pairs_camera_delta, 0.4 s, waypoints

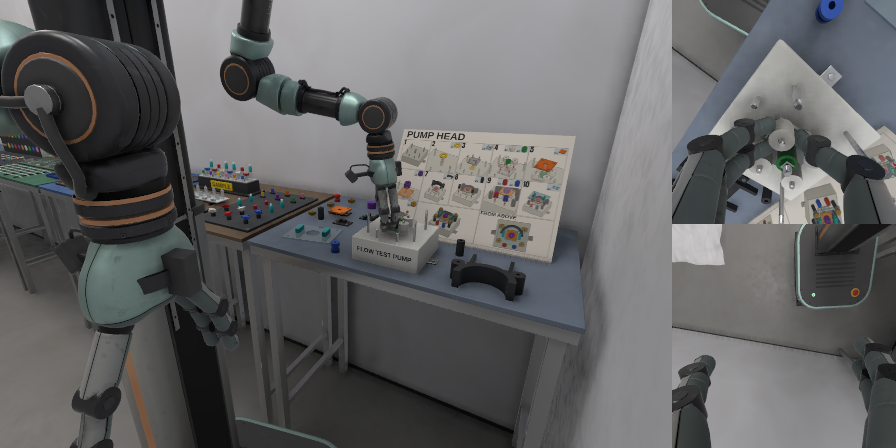R -142 140 305, 2 94 35, 30 -34 89, 126, tips 0 -75 146, 12 74 147, -12 74 147. L 116 -9 821, 12 93 36, -12 -35 93, 16, tips 0 17 145, 12 -16 146, -12 -16 146. Base. Camera 374, -2 -94 -35

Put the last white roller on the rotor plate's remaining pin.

R: position x=+0 y=+0 z=+0 | L: position x=+0 y=-2 z=-1 grip=+6 thumb thumb_x=+0 thumb_y=+3 thumb_z=+0 index index_x=+0 index_y=-3 index_z=+0 middle middle_x=+0 middle_y=-3 middle_z=+0 | base forward=+0 left=+0 turn_left=+0.0
